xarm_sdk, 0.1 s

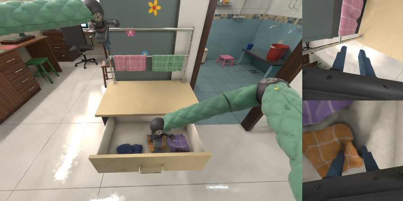R 556 -34 645, 0 0 -100, -100 -3 0, 40. L 925 258 1149, 56 2 -83, -83 -2 -56, 28. Base. Head 0 39. Camera 149 2 1361, 77 0 -64, 0 -100 0
right.set_servo_cartesian([555.8, -33.7, 645.2, 179.8, 0.1, -88.2])
right.set_gripper_position(306)
left.set_servo_cartesian([924.6, 258.1, 1149.4, -145.7, 0.1, -88.5])
left.set_gripper_position(217)
base.move(0.0, 0.0, 0.0)
head.move(0.1, 39.0)

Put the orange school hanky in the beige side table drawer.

right.set_servo_cartesian([555.8, -33.9, 644.3, 179.8, 0.1, -88.2])
left.set_servo_cartesian([924.8, 258.2, 1149.2, -145.7, 0.2, -88.5])
base.move(-0.1, 0.1, 0.0)
